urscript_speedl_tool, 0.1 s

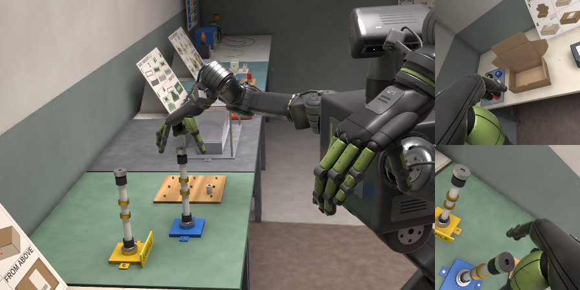R -119 509 1348, 0 100 0, -97 0 23, 96, tips 15 -11 123, 24 104 125, 6 108 126, -10 41 63, -21 39 58. L 171 301 617, 0 100 0, 96 0 27, 96, tips 15 12 123, 21 -106 124, 4 -106 125, -13 -107 122, -28 -104 102. Base. Camera 757, -2 35 94, 100 5 0

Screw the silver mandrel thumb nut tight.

speedl(in_tool([-0.002, 0.008, -0.001, 0.03, 0.02, -0.39]), a=5) # right
rq_move(26) # right
set_thumb([0.000, 0.069, 0.004]) # right
set_index([-0.002, -0.072, 0.001]) # right
set_middle([-0.002, -0.078, 0.003]) # right
set_ring([0.000, -0.005, 0.012]) # right
set_little([-0.002, -0.003, 0.011]) # right
speedl(in_tool([0.003, -0.003, 0.000, 0.00, 0.00, 0.00]), a=5) # left
rq_move(0) # left
set_thumb([0.000, 0.000, 0.000]) # left
set_index([0.000, 0.000, 0.000]) # left
set_middle([0.000, 0.000, 0.000]) # left
set_ring([0.000, 0.000, 0.000]) # left
set_little([0.000, 0.000, 0.000]) # left
set_base([0.000, 0.000, 0.00])
